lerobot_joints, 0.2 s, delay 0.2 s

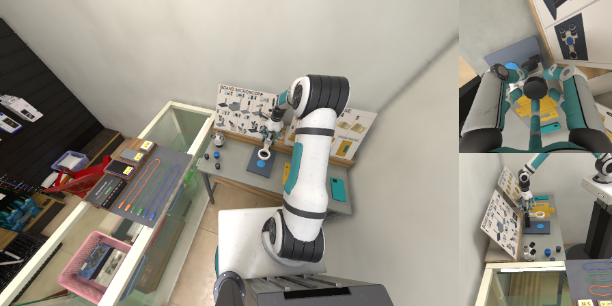R joints 11 41 93 0 46 90, 632 -106 198, 0 0 -100, -18 -98 0, 51, tips 0 -34 147, 32 -10 147, 20 27 146, -20 27 146, -33 -10 147. Torso joints 842. Base. Camera 15 182 927, 57 -3 -82, -5 -100 0
{"j1.pos": 10.6, "j2.pos": 40.6, "j3.pos": 92.9, "j4.pos": 0.1, "j5.pos": 46.3, "j6.pos": 89.8, "grip.pos": 32, "thumb_x.pos": 0.0, "thumb_y.pos": -34.1, "thumb_z.pos": 146.6, "index_x.pos": 32.3, "index_y.pos": -10.4, "index_z.pos": 146.8, "middle_x.pos": 19.8, "middle_y.pos": 27.2, "middle_z.pos": 146.3, "ring_x.pos": -19.7, "ring_y.pos": 26.9, "ring_z.pos": 146.0, "little_x.pos": -32.6, "little_y.pos": -10.4, "little_z.pos": 146.7, "t1.pos": 841.7, "forward.pos": 0.0, "left.pos": 0.0, "turn_left.pos": 0.0}

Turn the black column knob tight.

{"j1.pos": 10.6, "j2.pos": 40.7, "j3.pos": 92.8, "j4.pos": 0.0, "j5.pos": 46.4, "j6.pos": 40.8, "grip.pos": 33, "thumb_x.pos": 0.0, "thumb_y.pos": -34.0, "thumb_z.pos": 146.7, "index_x.pos": 32.6, "index_y.pos": -10.2, "index_z.pos": 146.2, "middle_x.pos": 19.8, "middle_y.pos": 27.0, "middle_z.pos": 146.9, "ring_x.pos": -19.9, "ring_y.pos": 27.2, "ring_z.pos": 145.8, "little_x.pos": -31.8, "little_y.pos": -10.3, "little_z.pos": 147.0, "t1.pos": 841.7, "forward.pos": 0.0, "left.pos": 0.1, "turn_left.pos": 0.0}
